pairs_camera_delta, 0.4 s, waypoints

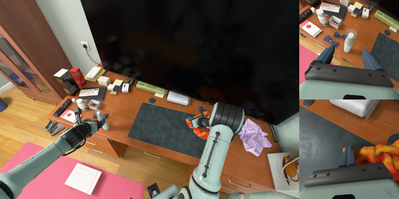R 295 144 904, -29 0 96, 91 -31 27, 0. L -302 121 679, -6 -11 99, 100 -6 5, 85. Camera 804, 0 -65 -76

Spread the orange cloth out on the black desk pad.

R: position x=-14 y=-3 z=+5 rotation rx=-0.1 ry=+0.0 rz=+0.0 | L: position x=+0 y=-1 z=+0 rotation rx=+0.1 ry=-0.1 rz=+0.0
